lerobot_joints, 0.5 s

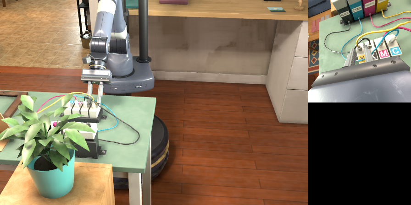R joints 15 26 92 -2 17 3, 616 -147 77, 68 -19 -71, -27 -96 0, 26. Torso joints 326. Base. Camera 1804 -137 802, -83 16 -53, 18 98 0
{"j1.pos": 14.6, "j2.pos": 26.4, "j3.pos": 91.8, "j4.pos": -2.2, "j5.pos": 16.9, "j6.pos": 2.8, "grip.pos": 24, "t1.pos": 325.7, "forward.pos": 0.0, "left.pos": 0.0, "turn_left.pos": 0.0}

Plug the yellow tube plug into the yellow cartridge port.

{"j1.pos": 14.3, "j2.pos": 16.0, "j3.pos": 92.2, "j4.pos": -2.0, "j5.pos": 31.6, "j6.pos": 2.4, "grip.pos": 24, "t1.pos": 325.6, "forward.pos": 0.0, "left.pos": -0.1, "turn_left.pos": 0.0}
